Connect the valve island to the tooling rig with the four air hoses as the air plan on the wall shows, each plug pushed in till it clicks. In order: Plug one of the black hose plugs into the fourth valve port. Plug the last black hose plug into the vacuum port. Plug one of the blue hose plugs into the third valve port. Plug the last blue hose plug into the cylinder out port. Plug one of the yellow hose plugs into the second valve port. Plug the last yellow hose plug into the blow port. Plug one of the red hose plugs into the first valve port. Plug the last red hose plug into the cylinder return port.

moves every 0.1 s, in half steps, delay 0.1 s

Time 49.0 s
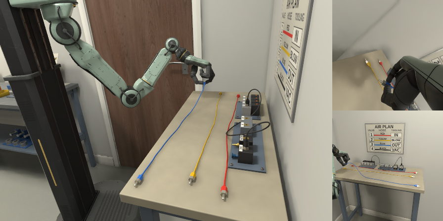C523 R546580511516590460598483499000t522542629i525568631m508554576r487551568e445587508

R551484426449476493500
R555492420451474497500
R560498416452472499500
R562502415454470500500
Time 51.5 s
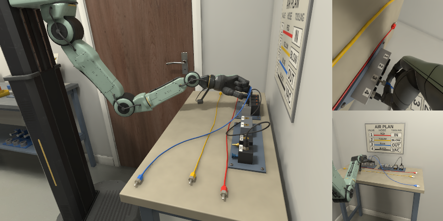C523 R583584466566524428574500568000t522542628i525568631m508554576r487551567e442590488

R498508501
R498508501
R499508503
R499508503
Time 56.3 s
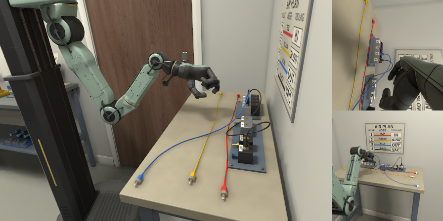C523 R533572443537563432592482534015t522533628i523580631m508552589r487548580e424598481

R426498403525518498500
R427500405529516501500
R429502404530516505500
R428506402530516505500
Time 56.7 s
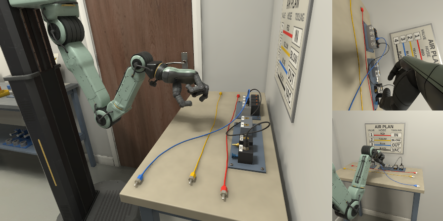C523 R517572422531576443595475518015t522533628i523580631m508552589r487548580e421597472

R428510402532516504500
R429512404533516506500
R428514407533516506500
R430518406530516505500
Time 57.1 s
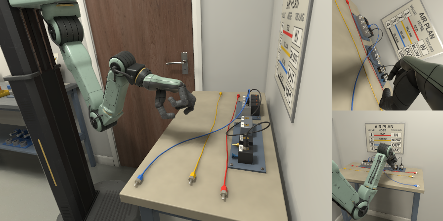C523 R501575401522589461597476501015t522533628i523580631m508552589r487548580e419594458

R429522404530516505500
R430528406533516506500
R431532410532516504500
R433536413528516505500
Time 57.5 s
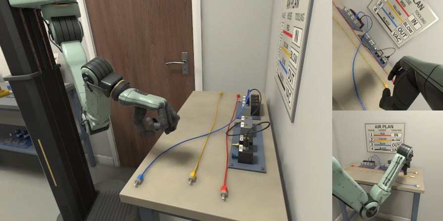C523 R485581381516597482597481484015t522533628i523580631m508552589r487548580e415589444

R437538418526516506500
R447538431525514507500
R457534444518510506500
R469528459511508506500
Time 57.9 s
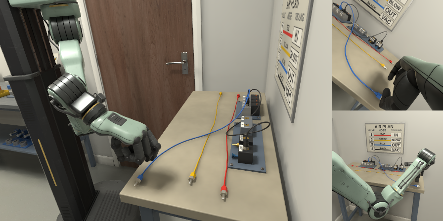C523 R471590365511599501595490471015t522533628i523580631m508552589r487548580e411584434

R479522472509506505500
R490512487503504503500
hold
hold
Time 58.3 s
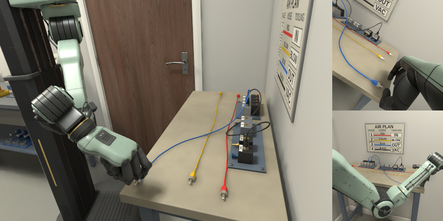C523 R467594360509599507594494467015t522533628i523580631m508552589r487548580e410583432

hold
hold
R503504507
R508508514501500502500
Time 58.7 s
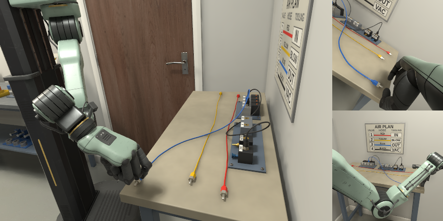C523 R468594360509599506594494467015t522533628i523580631m508552589r487548580e410584433

R515510520502500504500
R517514525502500504500
R516520523502500506500
R512524519503500507500
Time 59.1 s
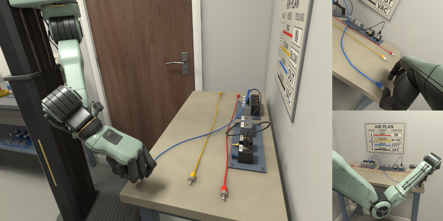C523 R470597365506600507594497467015t522533628i523580631m508552589r487548580e412585436

R507528512
R502528504501500502500
R500520500
R500512500
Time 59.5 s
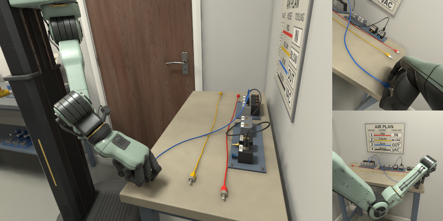C523 R472603367503600508594500467015t522533628i523580631m508552589r487548580e412587438

R500506500
R500502500
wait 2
R500504500t500503500i500496500
R500506500t501505500i501495500
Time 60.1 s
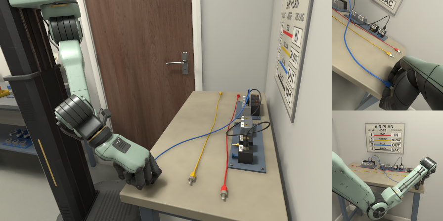C523 R472604367503600508594500467015t522533628i523580630m508552589r487548580e412587439

R500506500i501495500
Ri500496500
Ri500496501
Rt500501501i500496501
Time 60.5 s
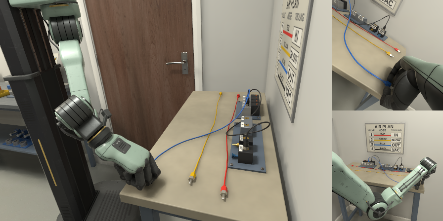C523 R472604367503600508594500467007t523538628i524573630m508552589r487548580e412587439

Rt500502501i501496501
Rt500503500i501496500
Rt500499500i500499500
Rt500501499i500498499m500500499r500500499
